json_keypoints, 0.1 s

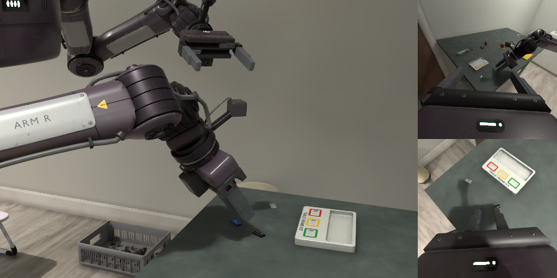R 505 -24 43, 42 39 -82, 68 -73 0, 31. L 426 220 247, 57 -74 -36, -78 -63 5, 110. Camera 625 -707 345, -23 94 -26, 97 24 0
{"right": {"points": [454.7, -70.6, 141.5, 487.2, -5.6, 42.7, 522.1, -42.8, 42.9]}, "left": {"points": [357.0, 308.1, 289.9, 375.0, 178.9, 249.8, 476.2, 260.2, 243.7]}}

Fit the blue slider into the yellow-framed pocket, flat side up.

{"right": {"points": [448.0, -48.4, 129.9, 480.9, 16.3, 31.0, 515.5, -21.0, 31.2]}, "left": {"points": [357.0, 307.9, 289.8, 375.0, 178.7, 249.6, 476.2, 260.1, 243.6]}}
